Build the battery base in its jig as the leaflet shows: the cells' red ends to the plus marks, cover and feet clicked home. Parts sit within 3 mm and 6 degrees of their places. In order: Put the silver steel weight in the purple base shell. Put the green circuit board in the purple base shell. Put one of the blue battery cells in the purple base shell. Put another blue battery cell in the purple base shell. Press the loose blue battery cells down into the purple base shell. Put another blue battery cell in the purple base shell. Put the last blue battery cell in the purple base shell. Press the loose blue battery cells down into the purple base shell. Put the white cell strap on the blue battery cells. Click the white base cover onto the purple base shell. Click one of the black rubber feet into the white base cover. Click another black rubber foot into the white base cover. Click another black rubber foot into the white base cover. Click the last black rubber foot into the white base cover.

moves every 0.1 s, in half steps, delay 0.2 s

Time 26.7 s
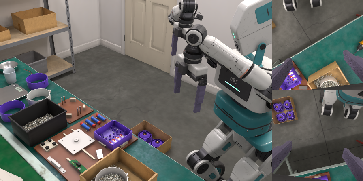C532 R562648557500600500542500409128e563616624 L555649471500600500542500409128e617615445

hold
R500496500 L500496500
R500484500e500484500 L500484500e500484500
R500470500e500468500 L500470500e501468498
R500458500e500458500 L500458500e500458500
R500450500e501456498 L500450500e500456504
R500450500e502456497 L500450500e500456504
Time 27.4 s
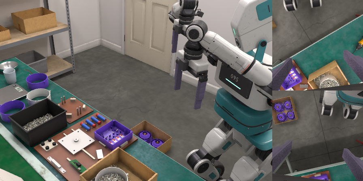C532 R562643557500600500542500409128e563612624 L555644471500600500542500409128e617611445

R500458500e501460498 L500458500e499460502
R500462500e500462500 L500462500e500462500
R500464500e500462500 L500462500e500462500
R500464500e500462500 L500464500e501462498
R500462500e500462500 L500462500e501462498
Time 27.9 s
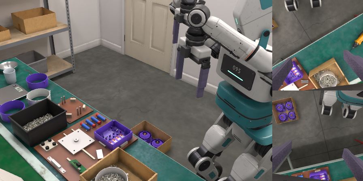C532 R562631557500600500542500409128e563600623 L555632471500600500542500409128e617600446

R500462500e500462500 L500462500e500460500
R500462500e500462500 L500462500e500460500
R500466500e499464502 L500466500e500464496
R500478500e498470503 L500478500e500472491
hold
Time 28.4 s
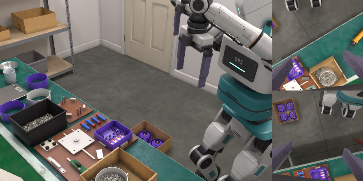C532 R562621557500600500542500409128e563590623 L555622471500600500542500409128e617589446

hold
hold
hold
hold
R500500500 B502500498
B510500491
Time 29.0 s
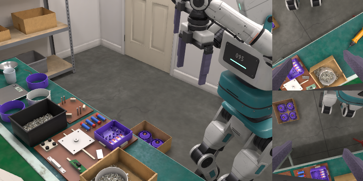C532 R562618557500600500542500409128e563586624 L555619471500600500542500409128e617585445

B523500481
B536499470
L493504501 B547498461
B555498455
R499500502 B560498451
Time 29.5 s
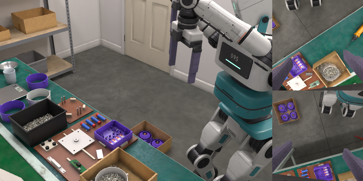C532 R555618559500600500537500407128e559586625 L544619472500600500536500407128e604585443

B561497449
R499500502 B559497451
B553497455
B545498462
B535499470
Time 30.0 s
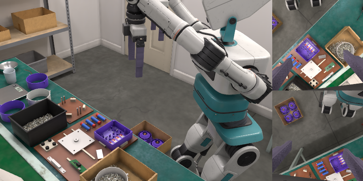C532 R531618565500600500520500402128e545586631 L505619482500600500520500402128e555585444

B522500481
B509500492
R504498497 L505498498 B502500504
R504498497 B501500516
L499500497 B504500528
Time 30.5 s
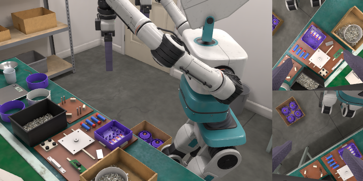C532 R515619572500600500509500400128e539586635 L480619493501600500509500400128e531585448

L497500496 B507500539
B509500549
R499500497 L501500498 B511501558
B512501565
L499500497 B512501571
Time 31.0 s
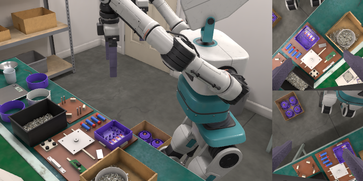C532 R509618562500600500521500402128e524586626 L484619479500600500521500402128e539585440

B512501574
B513501575
B513500574
B512500572
B511501568
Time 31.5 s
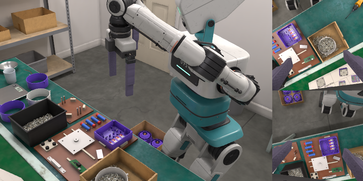C532 R497618537500600500544500410128e493586601 L493619451500600500544500410128e558585425

B510501561
B509501553
B507500544
L499500502 B506500533
B504500521
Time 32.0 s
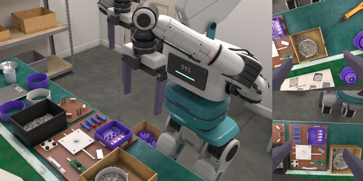C532 R492618508500600500567500426128e473586571 L512619423500600500567500426128e579585417

R499500502 B502500510
L499500502
R500500504
hold
hold
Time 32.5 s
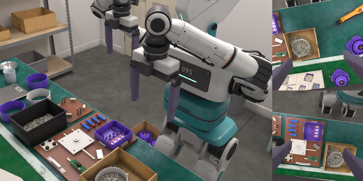C532 R492618500500600500572500431128e468586562 L518619417500600500572500431128e585585416

hold
R490532490500506500460e500500509 L532500513e537486491
R480568478499512502460e496508511 L565500527e578472484
R476592468498516503460e485522503 L592498536e605460493
R470604463498518503500e479532493 L609498543e619456505
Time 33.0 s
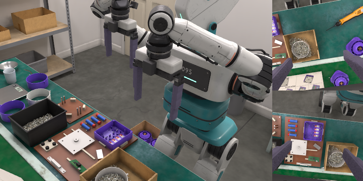C532 R491621499500600500571500429128e468586563 L520619418500600500572500431128e588584415

R468612464499518502460e477534487 L613498548e617472504
R468612464498520503472e478534483 L610500546e600494497
R467612461498520503500e478536478 L590500537e576504495
R468612459496520503500e476544473 L565498527e551506499
R467614461495520504500e479546468 L533498514
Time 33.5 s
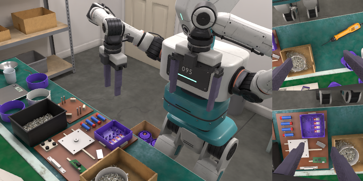C532 R482653489497600500556501417066e463594561 L551619431499600499572500431128e618577414

R465614460497520505500e482540467
R465612460496520503500e487538463 L500500500
R467612461496520503500e488540461
R467612461495520504500e490544457
R469608462495518504500e492544457
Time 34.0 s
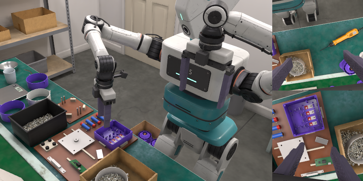C532 R473685478495600499539501408066e457605551 L557619433500600500572500431128e625577414

R477590471496514503500
R485566482496510503500
R493534492
R497510496499502502500
hold
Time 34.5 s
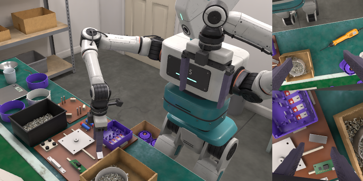C532 R467709471492600498527500404066e455616541 L557619433500600500572500431128e625577414

hold
R500526504493502533500
R501548507486504558500
R506546501485502542500
R503536499494500515460
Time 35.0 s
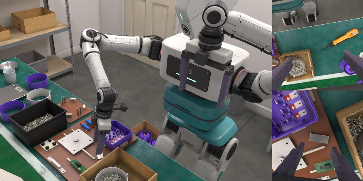C532 R467713471475597495525501403066e456616538 L557619434500600500572500431128e625577414

R499522502499500502460
R500506500500500500460
R501498498500500500460
R501498498500500500468
R500500500
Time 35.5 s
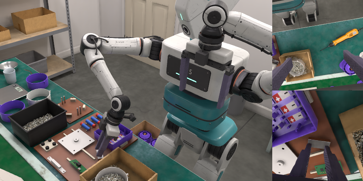C532 R467720471463593491524500403032e457619532 L557619434500600500572500431128e625577414

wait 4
R500500500500500500540
R500500500500500500540
R500500500500500500540
R500500500500500500540
R500500500500500500540
R500500500500500500540
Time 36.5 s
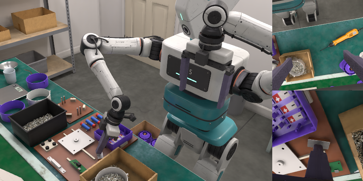C532 R467719471463593491524500403000e457619532 L557619433500600500572500431128e625577414

R500500500500500500530
hold
hold
hold
R500492500
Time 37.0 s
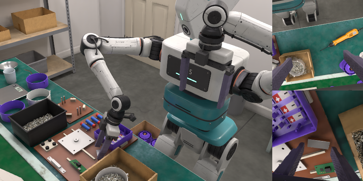C532 R467719471463593491524500403066e457619532 L557619433500600500572500431128e625577414

R500478500
R500466500
R500462500
R500470500
R500486500
hold
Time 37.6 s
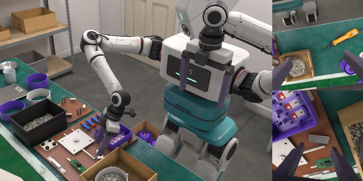C532 R467713471463593491524500403066e457616534 L557619433500600500572500431128e625577414

hold
hold
R504522500501498498500
R507542499
R504540500500498500500
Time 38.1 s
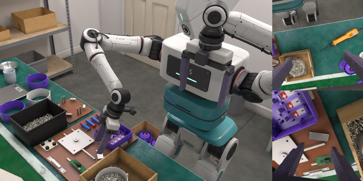C532 R467711471463593491524500403066e457615534 L557619434500600500572500431128e625577414

R502528501
R500516500
hold
hold
R500500500500500500460
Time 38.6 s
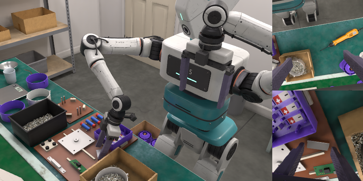C532 R468720471464593491525500403066e457620532 L557619433500600500572500431128e625577414

R500500500500500500460
R500500500500500500460
R500500500500500500460
R500500500500500500464
hold
hold
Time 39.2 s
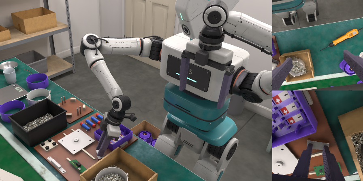C532 R468720471464593491525500403026e457620532 L557619433500600500572500431128e625577414

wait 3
R500500500500500500540
R500500500500500500540
R500500500500500500540
R500500500500500500540
R500500500500500500540
R500500500500500500539
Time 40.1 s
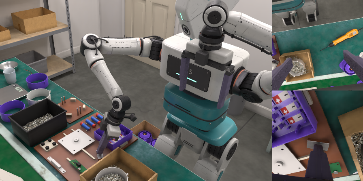C532 R468720471464593491525500403006e457620532 L557619433500600500572500431128e625577414

hold
hold
R500492500
R500478500e503480504
R500466500
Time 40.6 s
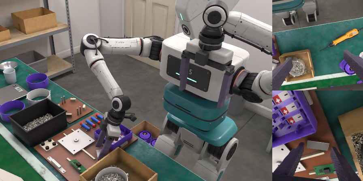C532 R468720471464593491525500403066e457620532 L557619433500600500572500431128e625577414

R502462501
R500468500
hold
hold
hold
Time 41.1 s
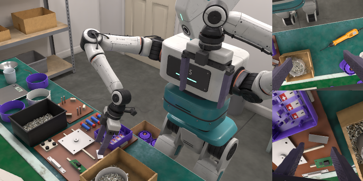C532 R468712471464593490526500403066e457614534 L557619434500600500572500431128e625578414

R500524500
R500546500
R500542500
R502524501
R500510500
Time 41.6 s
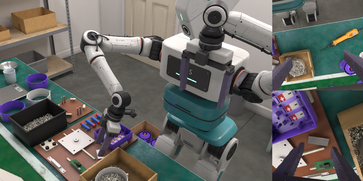C532 R468716471464593491525500403066e457617532 L557619434500600500572500431128e625578414

hold
R500500500
R500500500500502500460
R500500500500502500460
R500500500500500500460
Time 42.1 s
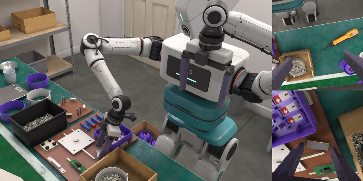C532 R468720471464593491525500403066e457619532 L557619433500600500572500431128e625578414

hold
hold
R500498500500500500460
R500500500500500500473
hold
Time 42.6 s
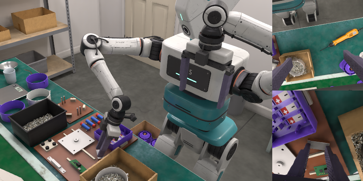C532 R468720471464593491525500403027e457619532 L557619433500600500572500431128e625578414

R500500500
hold
hold
hold
hold
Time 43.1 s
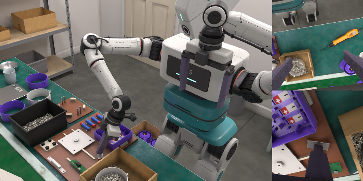C532 R468720471464593491525500403000e457619532 L557619433500600500572500431128e625578414

hold
R500500500500500500540
R500500500500500500540
R500500500500500500540
R500500500500500500540
R500500500500500500540
R500500500500500500540
R500500500500500500528
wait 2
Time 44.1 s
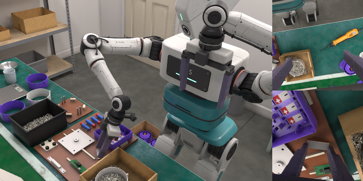C532 R468720471464593491525500403057e457619532 L557619433500600500572500431128e625578414

hold
R500492500
R500478500
R500468500
R500462500
R500470500
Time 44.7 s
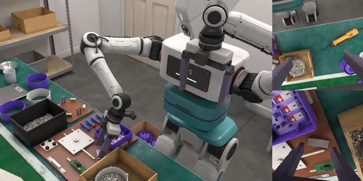C532 R468716471464593491525500403066e457618532 L557619433500600500572500431128e625578414

R500486500
hold
hold
R500524500
R501546498
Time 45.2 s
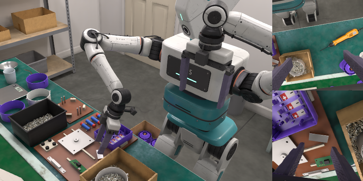C532 R468711471464593491525500403066e457615534 L557619433500600500572500431128e625578414

R501542498e500520484
R500524500e500508491
R502510501
hold
hold
